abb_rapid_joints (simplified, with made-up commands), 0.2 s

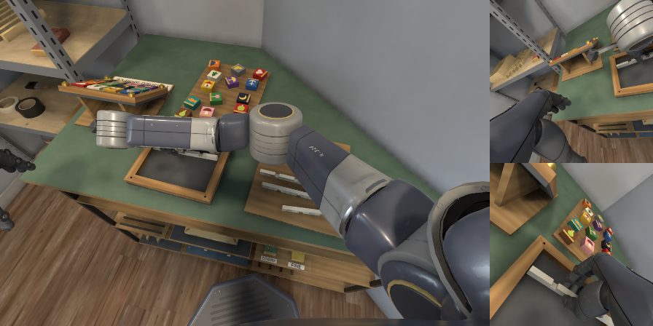R joints -20 73 -81 50 34 -98 95, 542 87 40, -5 -12 -99, 87 -50 2, 4, tips 15 36 124, 24 55 125, 7 56 125, -10 42 56, -22 42 51. L joints 88 63 -55 126 69 -99 20, 373 342 204, 0 0 -100, -100 0 0, 96, tips 15 12 123, 21 -106 124, 4 -106 125, -13 -107 122, -28 -104 102. Torso joints 582. Base. Head -13 57. Camera 102 -14 580, 53 -13 -84, -23 -97 0
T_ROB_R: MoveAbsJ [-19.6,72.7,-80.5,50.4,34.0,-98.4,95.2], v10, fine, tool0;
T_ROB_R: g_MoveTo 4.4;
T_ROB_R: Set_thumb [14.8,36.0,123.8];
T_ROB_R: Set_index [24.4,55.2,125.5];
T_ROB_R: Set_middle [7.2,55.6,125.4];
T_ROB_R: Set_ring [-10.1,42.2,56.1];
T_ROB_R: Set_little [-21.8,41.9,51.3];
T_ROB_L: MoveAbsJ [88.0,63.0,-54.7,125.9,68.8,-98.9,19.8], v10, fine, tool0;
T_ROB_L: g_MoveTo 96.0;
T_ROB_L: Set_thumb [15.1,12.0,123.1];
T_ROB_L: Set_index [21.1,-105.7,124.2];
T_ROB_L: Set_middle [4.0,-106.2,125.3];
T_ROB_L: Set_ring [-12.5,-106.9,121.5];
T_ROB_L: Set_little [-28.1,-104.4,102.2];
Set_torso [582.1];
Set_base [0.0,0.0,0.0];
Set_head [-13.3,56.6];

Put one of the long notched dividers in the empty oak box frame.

T_ROB_R: MoveAbsJ [-20.0,72.1,-80.7,49.7,33.6,-97.8,95.5], v40, fine, tool0;
T_ROB_R: g_MoveTo 0.0;
T_ROB_R: Set_thumb [17.4,56.4,115.6];
T_ROB_R: Set_index [21.8,45.4,121.7];
T_ROB_R: Set_middle [5.2,44.9,120.5];
T_ROB_R: Set_ring [-10.5,41.7,56.6];
T_ROB_R: Set_little [-21.2,41.0,51.9];
